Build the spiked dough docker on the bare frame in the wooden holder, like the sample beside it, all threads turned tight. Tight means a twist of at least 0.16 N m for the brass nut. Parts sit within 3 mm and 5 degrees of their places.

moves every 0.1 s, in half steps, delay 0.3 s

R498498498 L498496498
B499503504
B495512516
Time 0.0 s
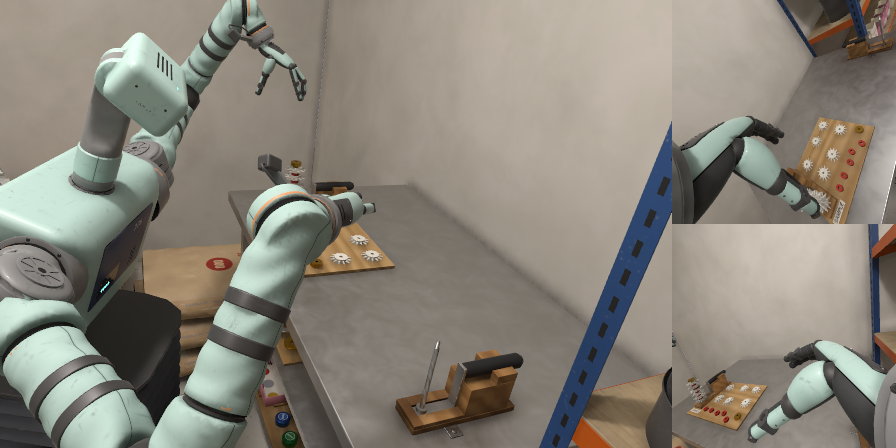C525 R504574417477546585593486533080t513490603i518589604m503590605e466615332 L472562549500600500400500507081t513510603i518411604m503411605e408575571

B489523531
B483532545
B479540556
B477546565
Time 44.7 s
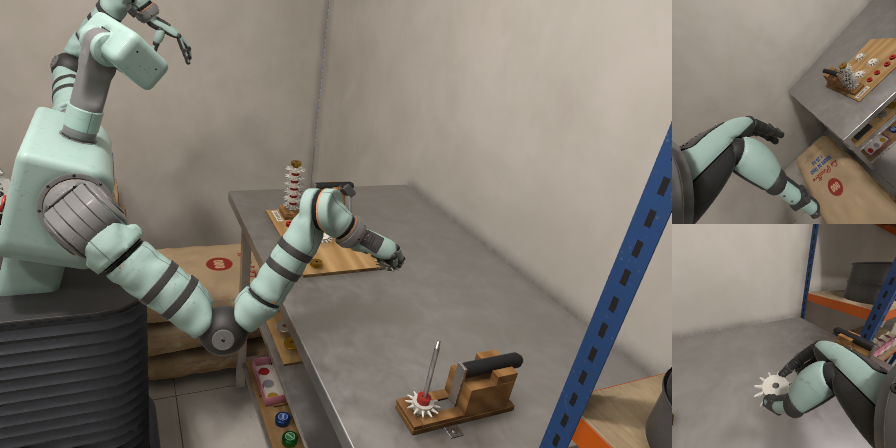C525 R540623467536576555584500445017t513519604i513559605m506537554e463649436 L387562621500600500407500462081t513510603i518411604m503411605e320575612

R499468394498518500500
R499468396500518500500
R499468396500518500500
R499468396500522500500e505474458
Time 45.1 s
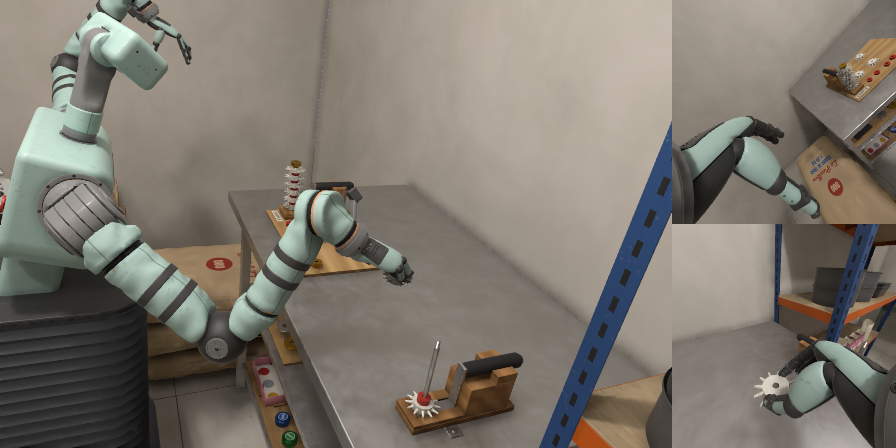C525 R540617444543576549576500435016t513519604i513559605m506537554e464646429 L387562621500600500407500462081t513510603i518411604m503411605e320575612

R499470396498524500500
R501476394498520500500
R501480396500512500500t501507499i501492499
R500486404500506500500t501508499
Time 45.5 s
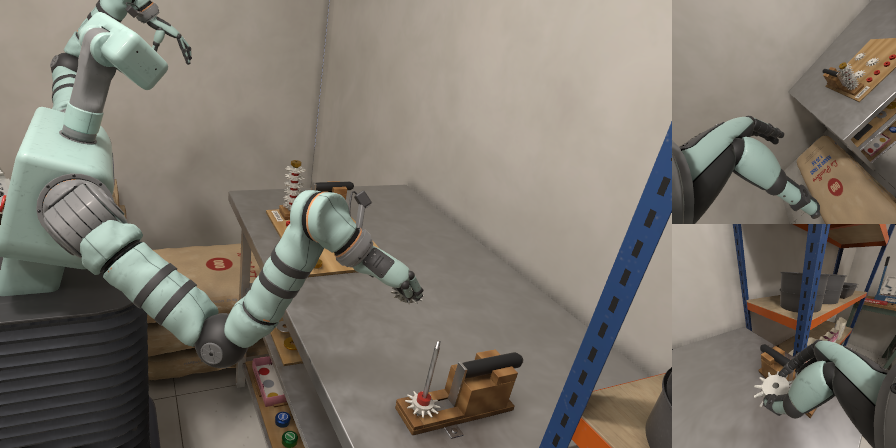C525 R541610421550576542564500424016t513519604i513559605m506537554e465641420 L388562621500600500407500462081t513510603i518411604m503411605e320575612

R499492416m500500499
R498496438
R497498460498504500500t501507499
R499498482i500493499
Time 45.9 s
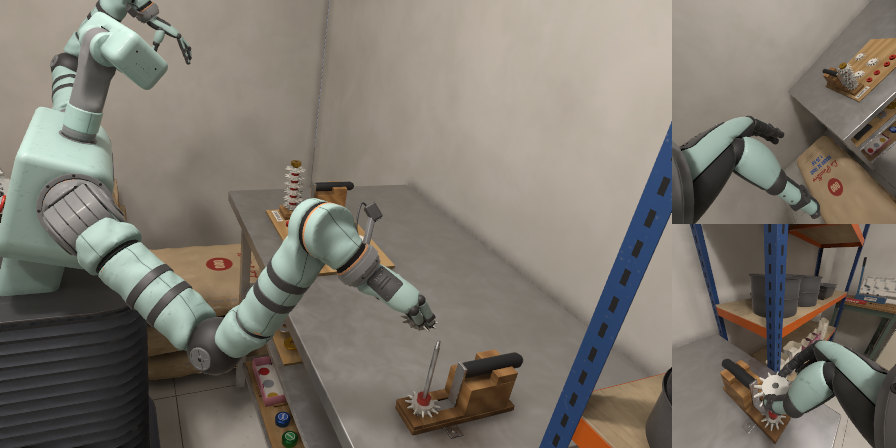C525 R541608399552576540560501420017t514519604i513559606m506537554e464636410 L388562621500600500407500462081t513510603i518411604m503411605e320575612

Rt500505499i500495499m500500502
R498496500500500498500
Rm500500503
hold
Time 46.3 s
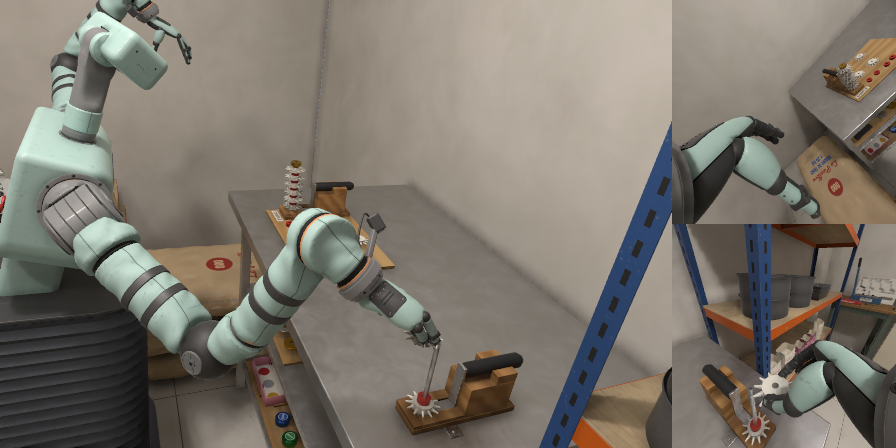C525 R541608394552576538559500419017t514519605i512559606m506537554e463635407 L388562621500600500407500462081t513510603i518411604m503411605e320575612

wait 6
R498496502
hold
hold
hold
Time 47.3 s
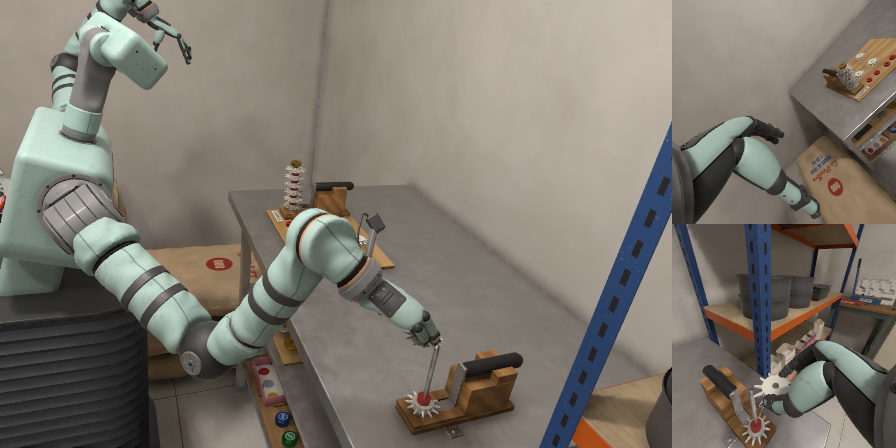C525 R541608394553576538559500419017t514518605i512559606m506537556e463635408 L388562621500600500407500462081t513510603i518411604m503411605e320575612

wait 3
R509498507
R521498515
R527498520
R527500520
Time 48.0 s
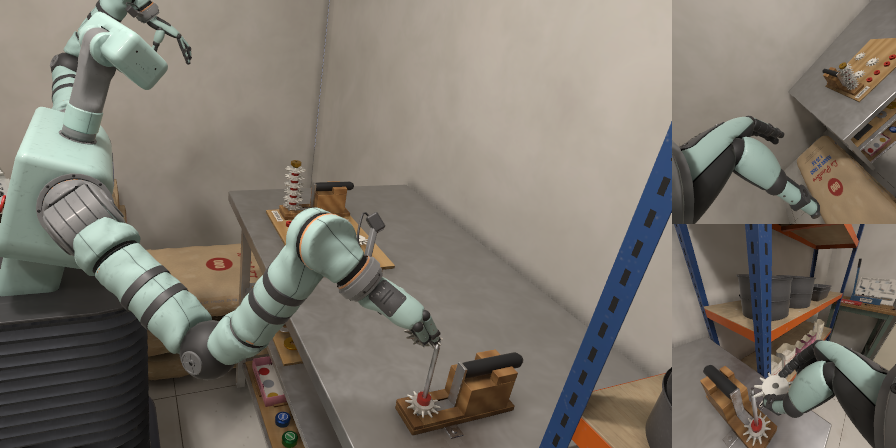C525 R542608395553576538559500419017t514518605i512559606m506537556e463635408 L388562621500600500407500462081t513510603i518411604m503411605e320575612

R521506515
R511510509
R504512504
R500512500
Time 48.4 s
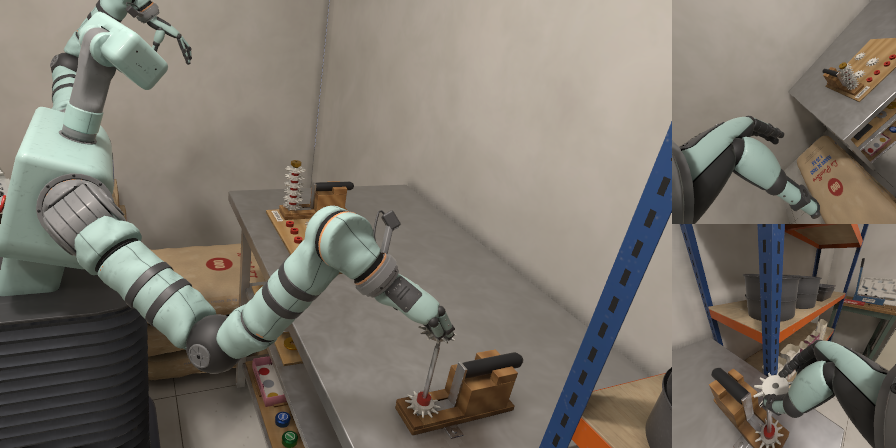C525 R548609399553576538559500419017t514518605i512559606m506537556e465634410 L388562621500600500407500462081t513510603i518411604m503411605e320575612

R498512500
R498512500
R498514500
R498514498
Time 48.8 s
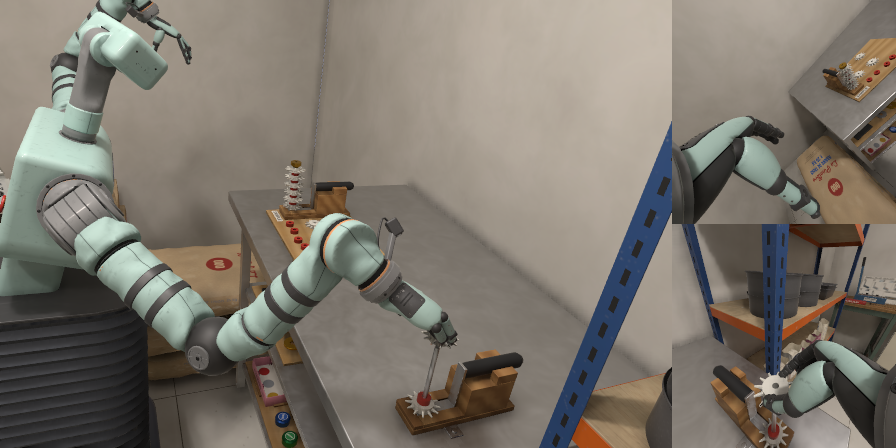C525 R549612400553576538559500419017t514518605i512559606m506537556e464635410 L388562621500600500407500462081t513510603i518411604m503411605e320575612

R498514498
R496518498
R496532500
R498550500e477528491
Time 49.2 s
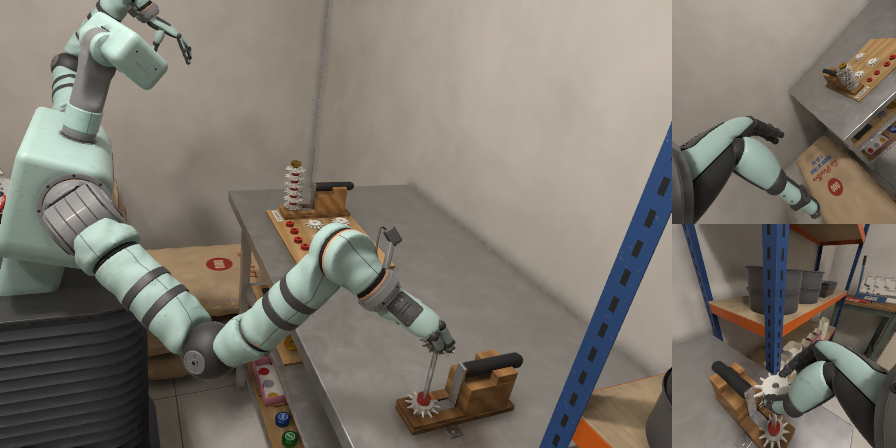C525 R549616400553576538559500419017t514518605i512559606m506537556e462638409 L388562621500600500407500462081t513510603i518411604m503411605e320575612

R498566498
R498572498
R498564500
R498548500
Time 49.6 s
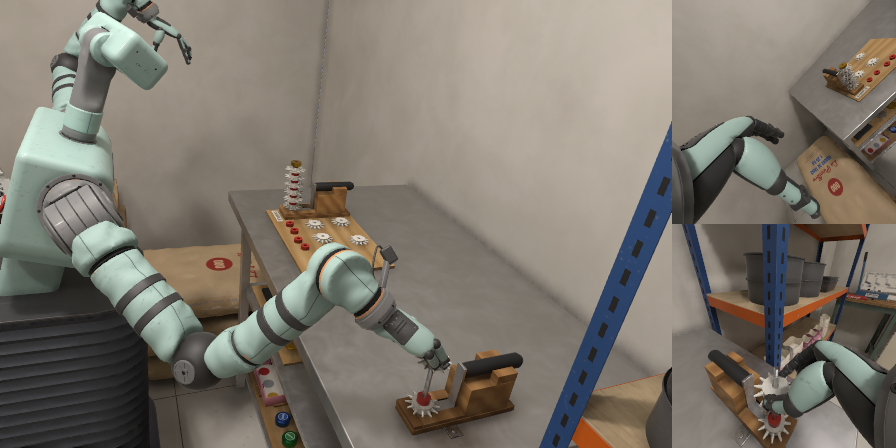C525 R549625400553576538559500419017t514518605i512559606m506537556e459642409 L388562621500600500407500462081t513510603i518411604m503411605e320575612

R498532500
R498520498t499504499i501496499
R498508500t499501500i500499500
Rt500499500i500501500
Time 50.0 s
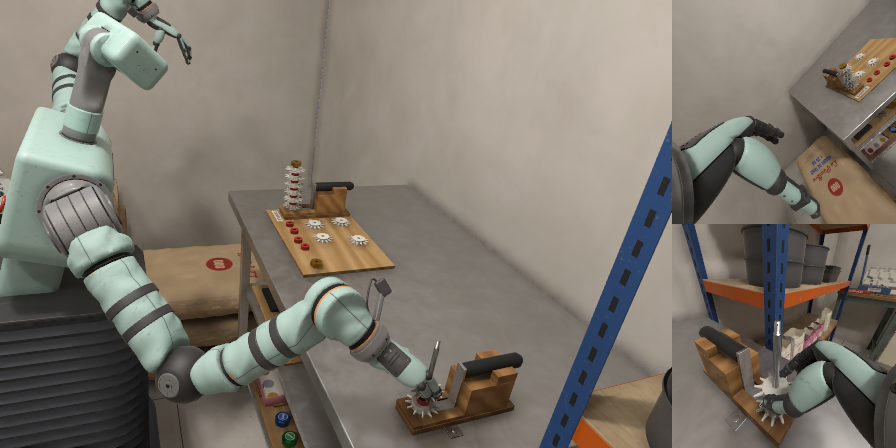C525 R549638400553576538559500419017t514518605i512559606m506537556e453650408 L388562621500600500407500462081t513510603i518411604m503411605e320575612

Ri500501500
Rt501498500i500502500
Rt500497500i500503500
Rt500493500i500507500m500500501
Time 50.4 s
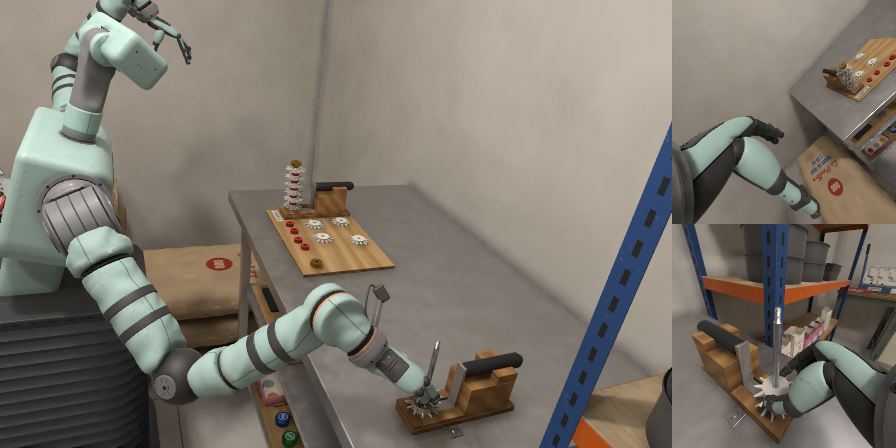C525 R549640400553576538559500419019t514517605i513560606m506537556e451651408 L387562621500600500407500462081t513510603i518411604m503411605e320575612

Rt499493500i500508500m500499503
R498498498t499495500i500507499m500499504
Rt499498500i500502500m500500504
Rt499501500i500499500
Rt499503500m499500502
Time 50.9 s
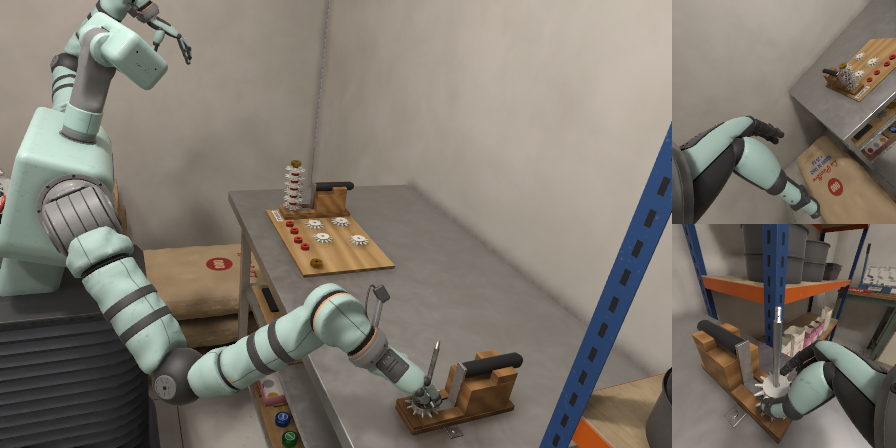C525 R549640400553576538559500419028t513511605i513567606m506537558e451651408 L388562621500600500407500462081t513510603i518411604m503411605e320575612

Rt500507500i500495500m499500500
Rt501509499i501493499m500500497
Rt500508499i500492499m500500497
R496494498t499501500i500497500m500500497
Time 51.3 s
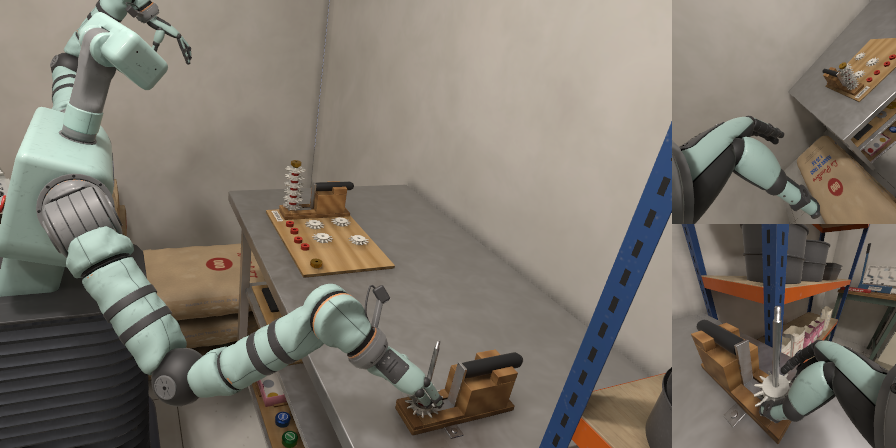C525 R549640400553576538559500419028t513512605i513568605m505537562e451651408 L388562621500600500407500462081t513510603i518411604m503411605e320575612

R487478491t499499500m500500497
R473462486t499503500i500498500m500500498
R448456495t500504500
R429460515500498500500t500505500i500497500
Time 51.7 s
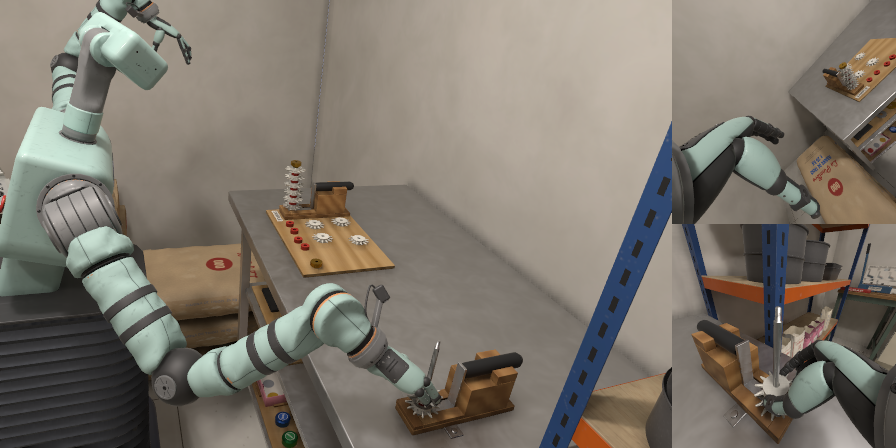C525 R548640400553576538559500419019t513518604i513562605m505537558e451651408 L388562621500600500407500462081t513510603i518411604m503411605e320575612

R446476532500494502500t501500500i500499500m500500505
R477490524500494502500t500498500
Rm500500502
Rm500500502
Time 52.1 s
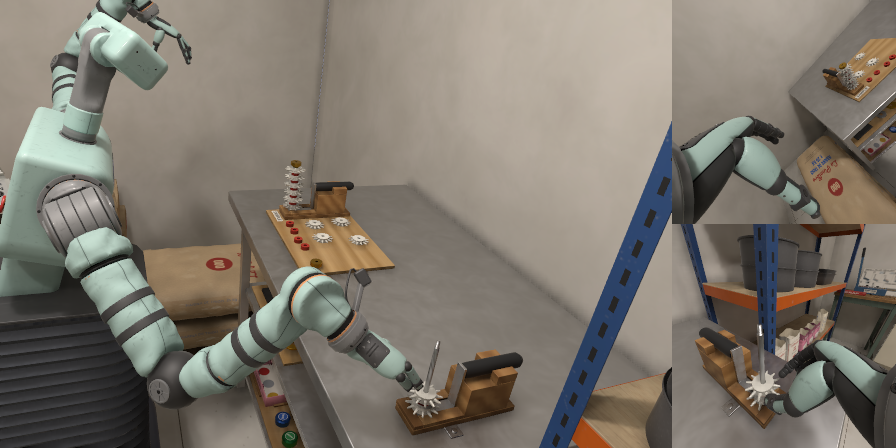C525 R539632400553576539559499420015t513521604i513560605m505537557e449653407 L388562620500600500407500462081t513510603i518411604m503411605e320575612

R498498498
R494498506
R488498531500496500500
R480500555500490500500
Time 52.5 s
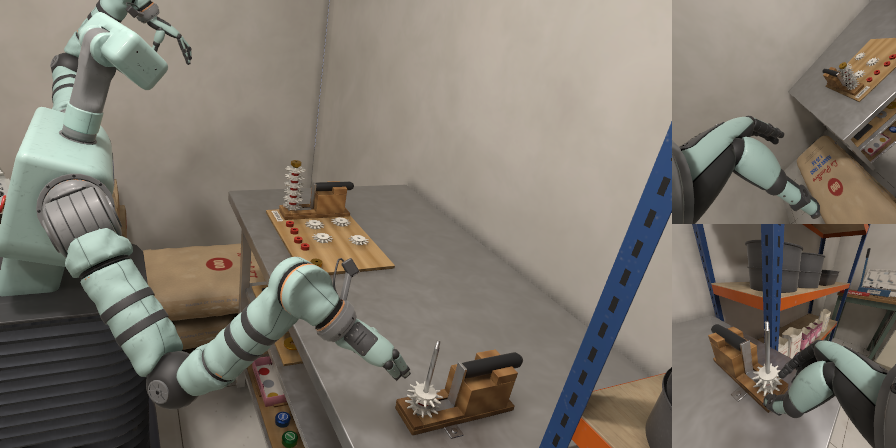C525 R536631403551576540561500421016t513519604i513559605m505536561e449654408 L388562621500600500407500462081t513510603i518411604m503411605e320575612

R471504578500488500500
R464504593500486500500
R462504599498484502500
R464504601498484502500
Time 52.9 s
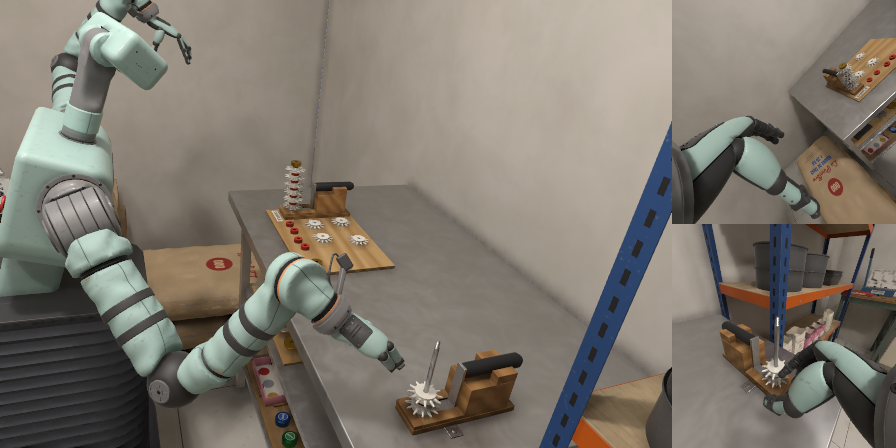C525 R533632412549576542565500424016t513519604i513560605m505536562e448657413 L388562621500600500407500462081t513510603i518411604m503411605e320575612

R464504601500484500500
R462504599500484500500
R462504599500482502500e495514542
R464504599500482502500
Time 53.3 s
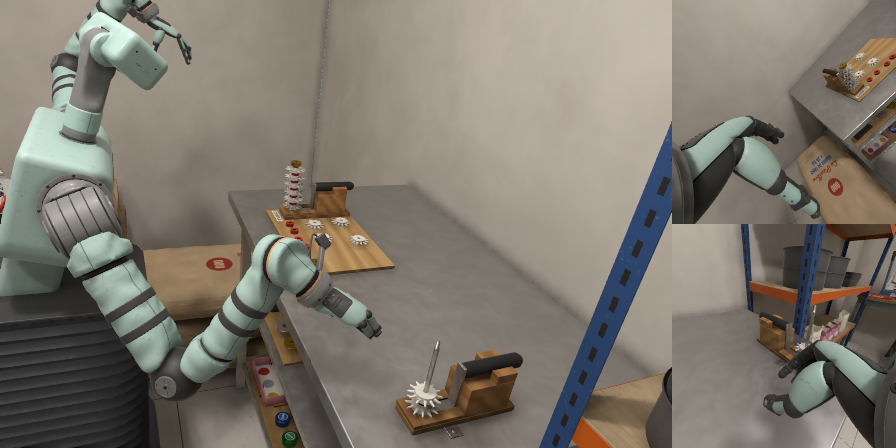C525 R526633431545577545572499430016t513519604i513560605m505536562e447661421 L387562621500600500407500462081t513510603i518411604m503411605e320575612

R464504599500484502500
R464506599500484502500
R464506597502484502500e493508545
R464504597502484502500e493504543
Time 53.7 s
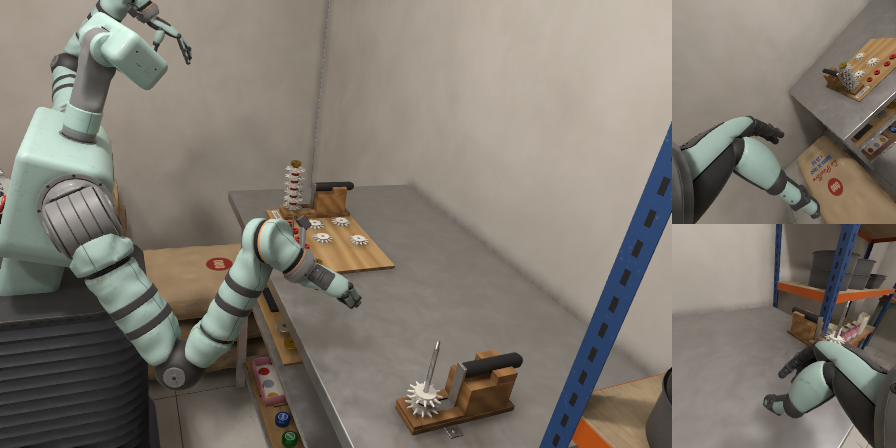C525 R517635456538577550581499441016t513519604i513560605m505536562e445665434 L387562621500600500407500462081t513510603i518411604m503411605e320575612

R464504597500484500500e493502545
R464504597500484500500e498500536
R464504599500484502500e509494519
R464504599500484502500e513488515
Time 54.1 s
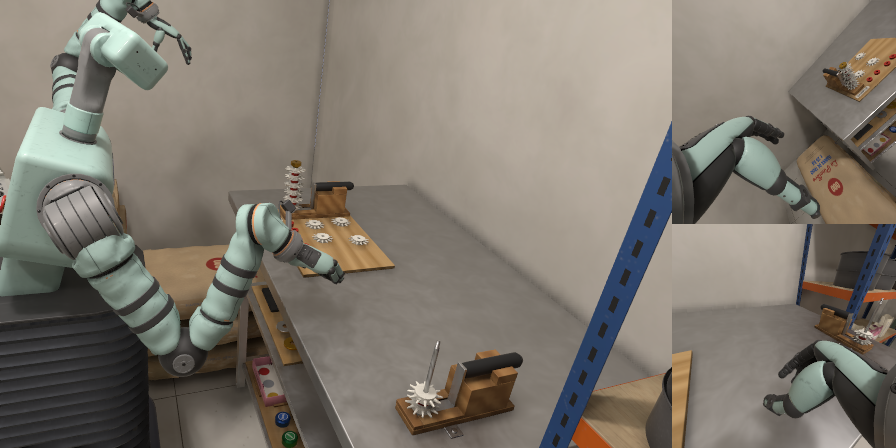C525 R510637476532578554586500449016t513519604i513560605m505536562e443666442 L387562621500600500407500462081t513510603i518411604m503411605e320575612

R464504595500484500500e519486513
R466504592500484500500e518486523
R469504584500486502500e518484523
R474502570502488502500e523480513
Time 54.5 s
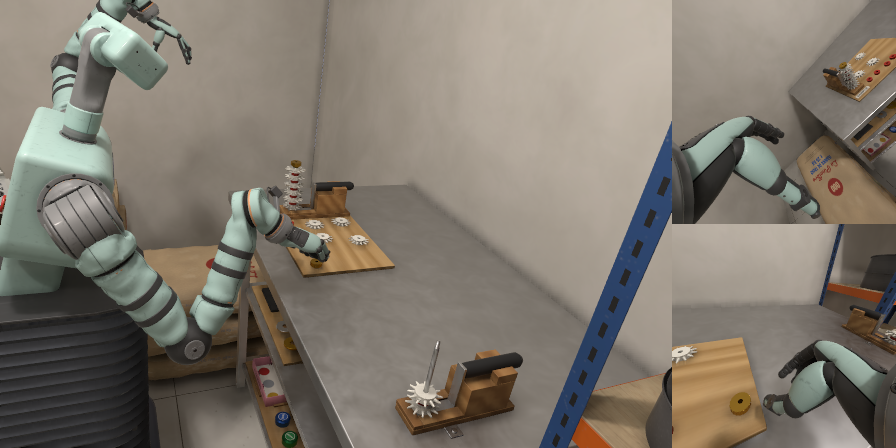C525 R501638501525578557592499461016t513519604i513560605m505536562e445665449 L387562621500600500407500462081t513510603i518411604m503411605e320575612

R483500547502490502500e518486507
R490500527
hold
R498496500
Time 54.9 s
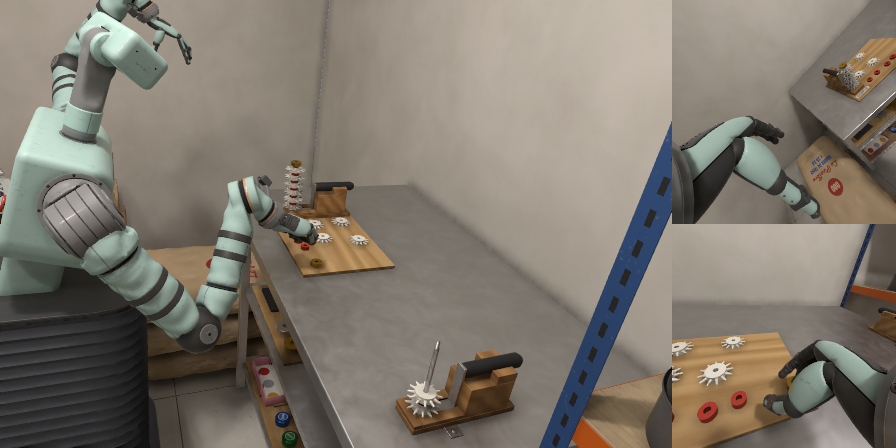C525 R494640519519579559595500470016t513519604i513560605m505536562e449661453 L387562621500600500407500462081t513510603i518411604m503411605e320575612

hold
hold
hold
hold
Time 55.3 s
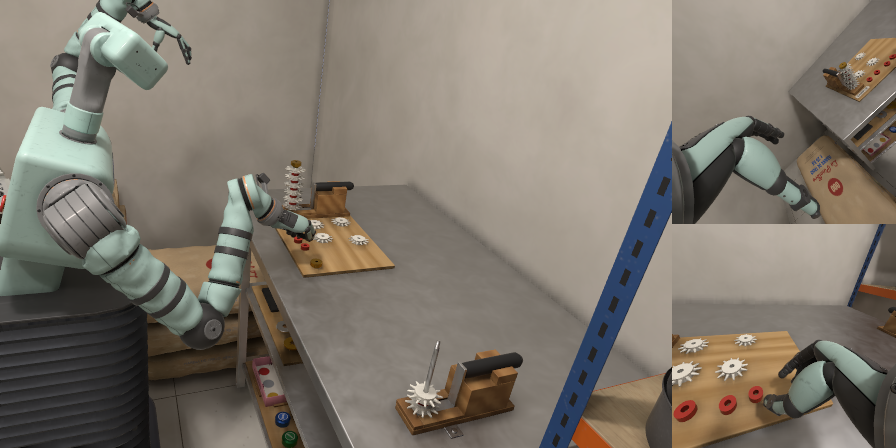C525 R493640522518579559596500471016t513519604i513560605m505536562e449661455 L387562621500600500407500462081t513510603i518411604m503411605e320575612

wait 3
R500498496
hold
hold
R503508512
R508518528
R510522529
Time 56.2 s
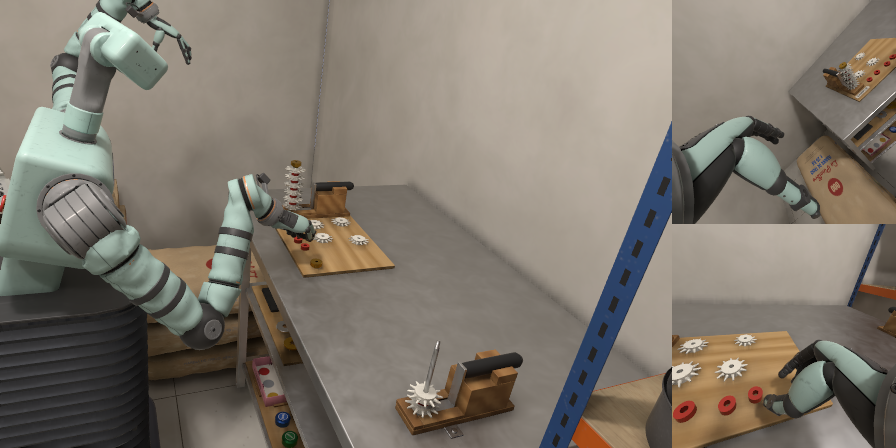C525 R494640521518579559596500471016t513519604i513560605m505536562e449661454 L387562621500600500407500462081t513510603i518411604m503411605e320575612

R508522526
R505520516
R500516506
R498516500
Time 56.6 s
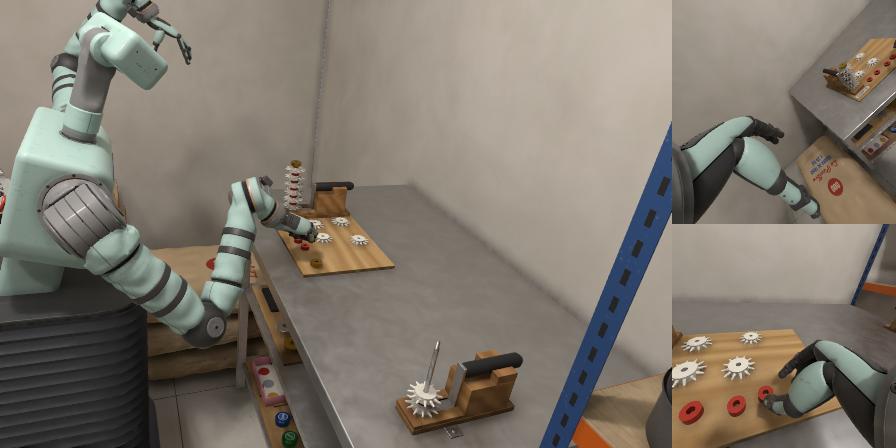C525 R495645527518579559596500471016t513519604i513560605m505536562e450660454 L387562621500600500407500462081t513510603i518411604m503411605e320575612

R500514498500498500500e507498484
R500508498
hold
hold
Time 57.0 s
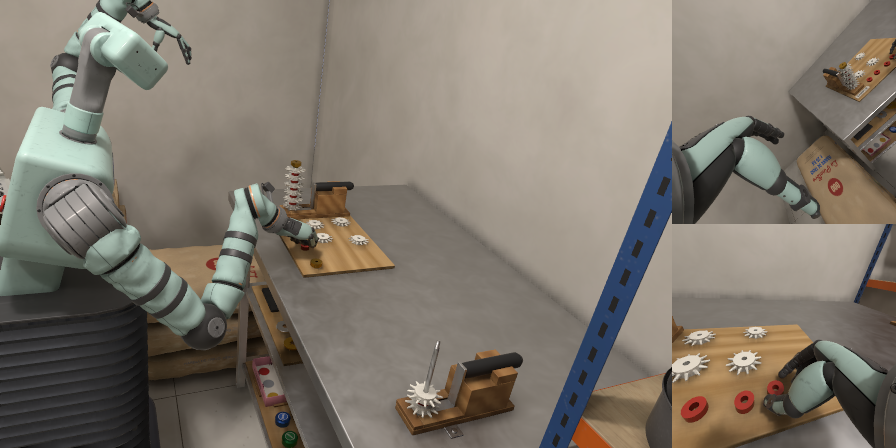C525 R496649529517579559596500471016t513519604i513560605m505536562e450660452 L387562621500600500407500462081t513510603i518411604m503411605e320575612

Rt500502500i500498500
Rt500504500i500496500
hold
Rt499504500i499496500
Rt499504500i500496500
Ri500496500
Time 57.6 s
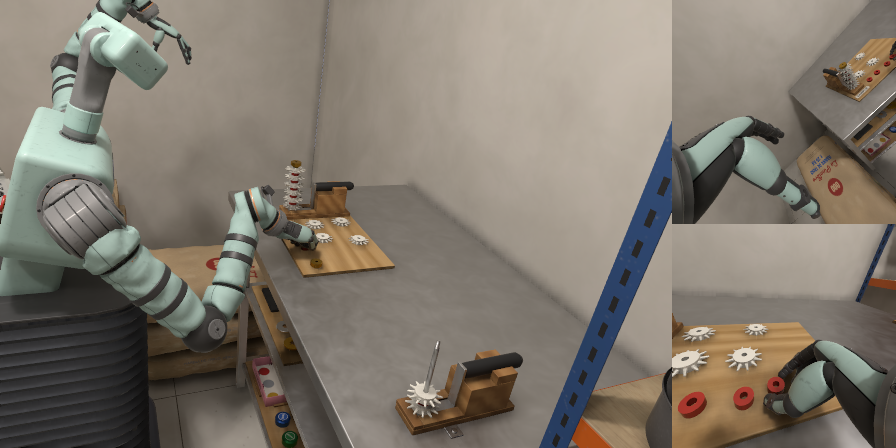C525 R496650529517579559596500472013t513521604i513558605m505536562e450660451 L387562621500600500407500462081t513510603i518411604m503411605e320575612

Rt500499500i500499500
Rt500504499i501495499m500500499
Rt500507498i501493498m500500497
hold
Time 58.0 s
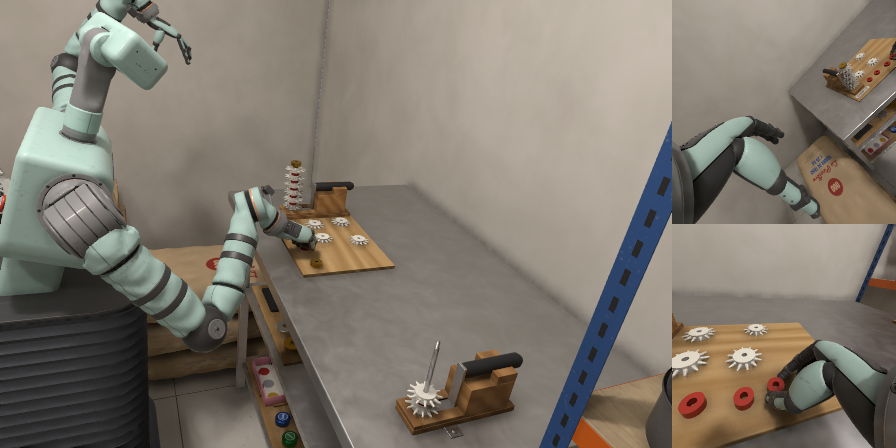C525 R496650529517579559596500472010t513523605i513555606m505536562e451660451 L387562621500600500407500462081t513510603i518411604m503411605e320575612

Rt500505499i500495499m500500497
Rt500504499i500497499m500500497
hold
R500496498
R500492498
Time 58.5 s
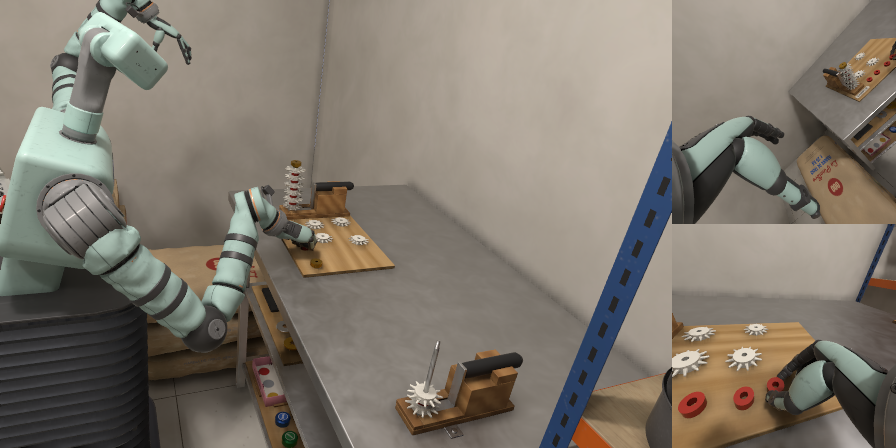C525 R496650529517579559596500472009t513524604i513554605m505536558e450660451 L387562621500600500407500462081t513510603i518411604m503411605e320575612

R498484496
R499462490
R505442480500502498500
R515442451500508500500e507492510
R525452422500512500500e505498492
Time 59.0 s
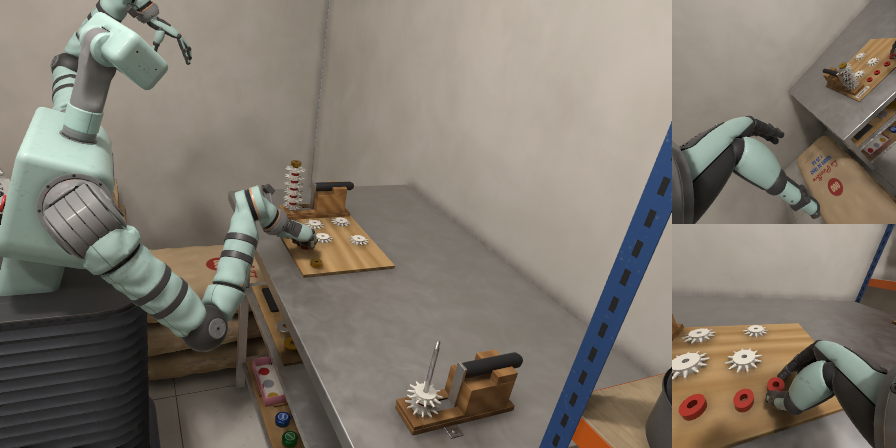C525 R496648529517579559596500472009t513524604i513554605m505536557e451660453 L388562621500600500407500462081t513510603i518411604m503411605e320575612

R530462406500514500500e503502480
R532468400500516500500e502502474
R531470398500516498500t500505499i501495499e504502474
R532472400500516498500t500506499i501494499m500501499e506500474
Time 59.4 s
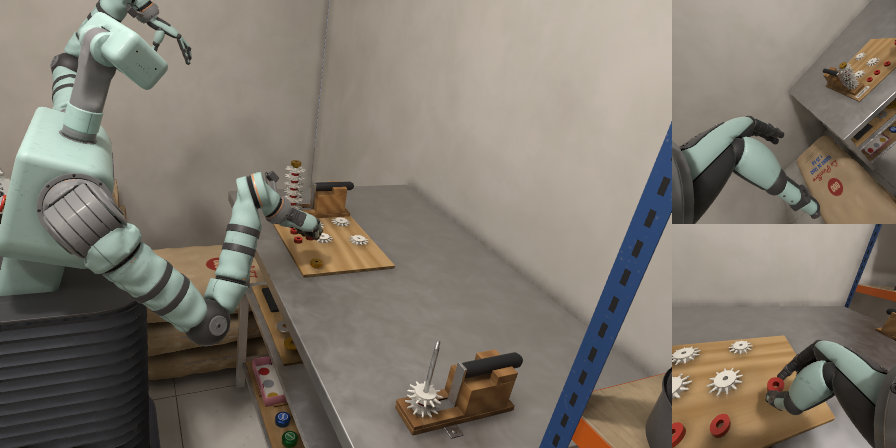C525 R500637516521579558594500466009t513524604i513554605m505536557e451659453 L387562621500600500407500462081t513510603i518411604m503411605e320575612

R533472398498518500500i501493499e510496475
R533470398498516500500t500507498i501493498m500501498e512490475
R531470398500516500500i501492498m500500498e514490473
R531470398500516500500t501508498m500500498e516486471
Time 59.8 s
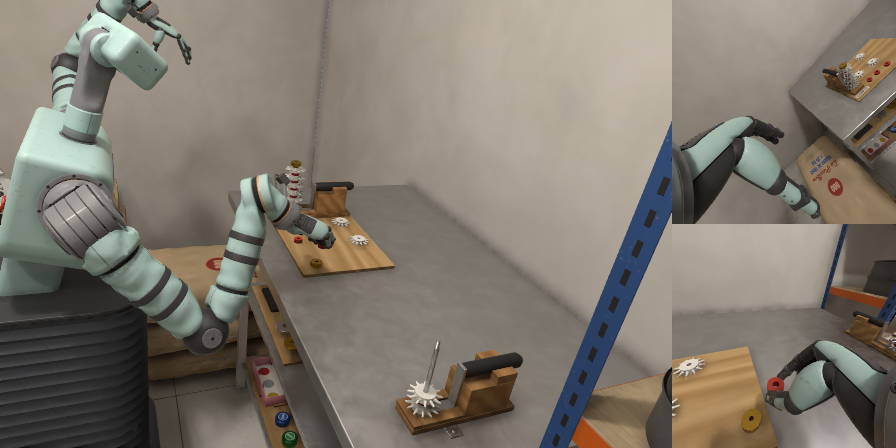C525 R508630494528578556590500455009t513524604i513554605m505537556e452659447 L387562621500600500407500462081t513510603i518411604m503411605e320575612

R531470398498516500500e518484469
R531470398498516500500e520480463
R532470400500516498500e521480459
R532470400500516498500e521478455
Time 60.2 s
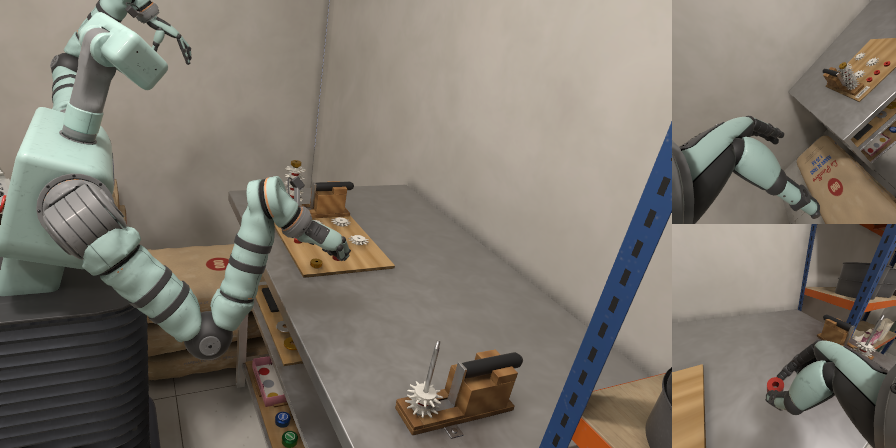C525 R515624472533579552584500446008t513524604i513554605m505537554e456657442 L387562621500600500407500462081t513510603i518411604m503411605e320575612

R532470400500518500500e519474451
R532470400500516500500
R531470398500516500500
R530470400498518498500
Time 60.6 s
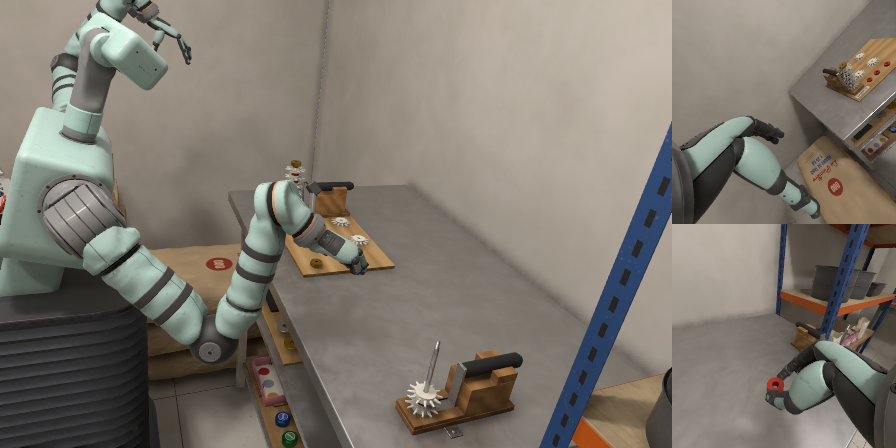C525 R522619453539578549578500437008t513524604i513554605m505537554e459653435 L387562621500600500407500462081t513510603i518411604m503411605e320575612

R530470400498520498500
R532474400500522500500
R532478400500516500500
R532480400498510498500e494466434
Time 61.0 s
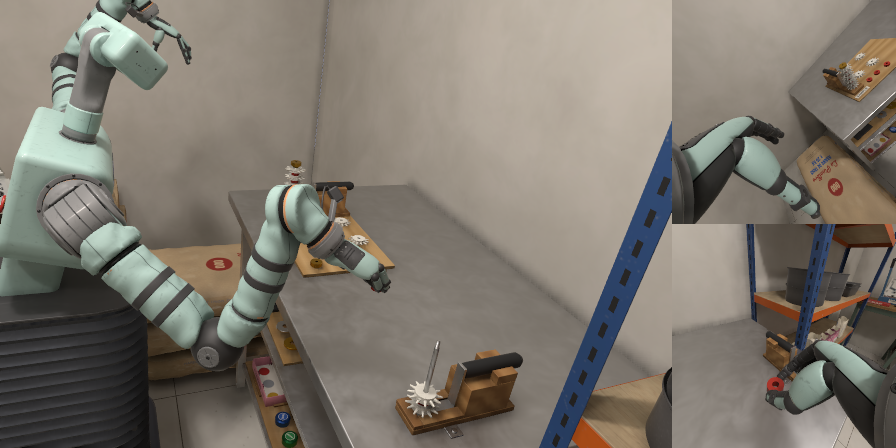C525 R530612428545579542568500427008t513524604i513554605m505537554e463644421 L387562621500600500407500462081t513510603i518411604m503411605e320575612

R530486406498506498500e490468439
R525494420500504498500
R518498443
R512500465
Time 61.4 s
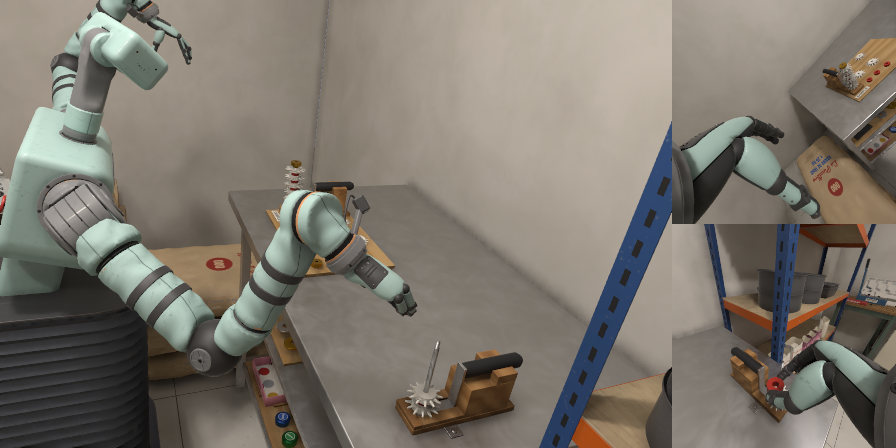C525 R538608406549579538561500421008t513525604i513554605m505537554e463636408 L388562621500600500407500462081t513510603i518411604m503411605e320575612

R503498482t500506499i501494499
Rt500504499i501496499m500500501
R498496500m500500502
hold
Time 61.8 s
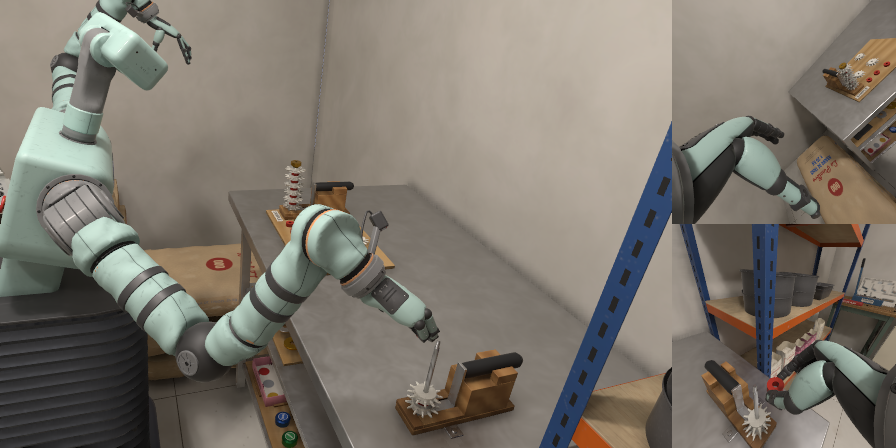C525 R542608394549579537560500420008t513524604i513554605m505537554e462633404 L388562621500600500407500462081t513510603i518411604m503411605e320575612

Rm500500502
hold
hold
hold
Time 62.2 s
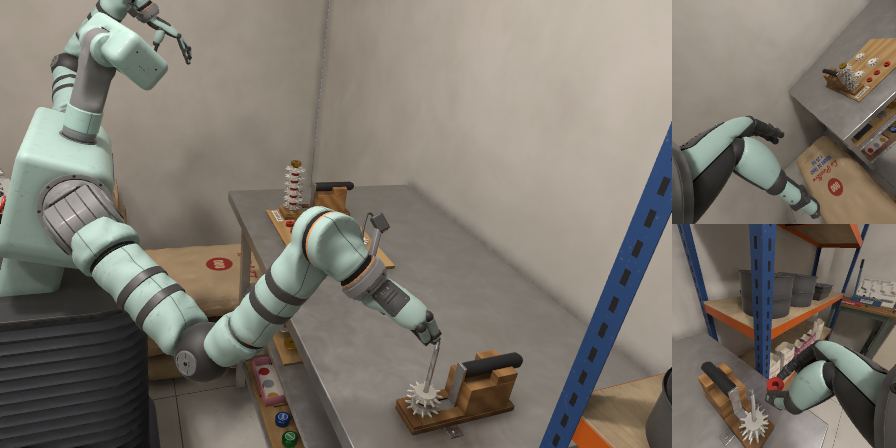C525 R542608394550578537560500420009t513524604i513554605m505537556e462634404 L388562621500600500407500462081t513510603i518411604m503411605e320575612

hold
hold
hold
R498498502
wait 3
R509496507500502500500
R519496515
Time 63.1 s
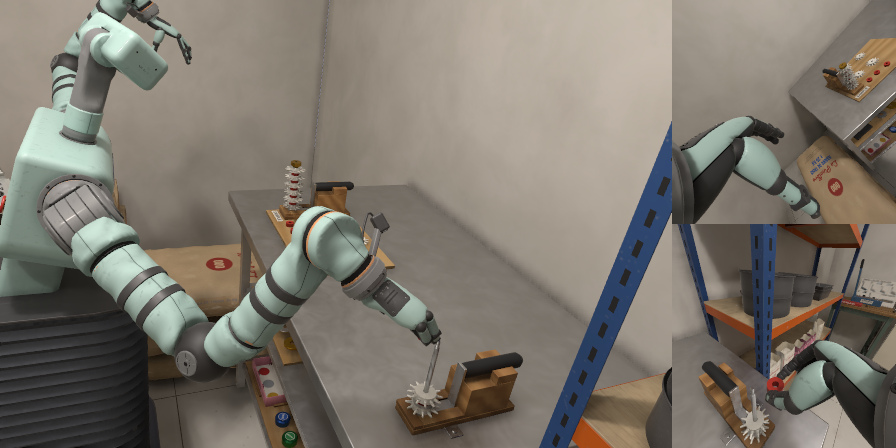C525 R542608395550578537560500420009t513524604i513554605m505537556e462634404 L388562621500600500407500462081t513510603i518411604m503411605e320575612

R523500519
R523502521
R519506515
R511512509
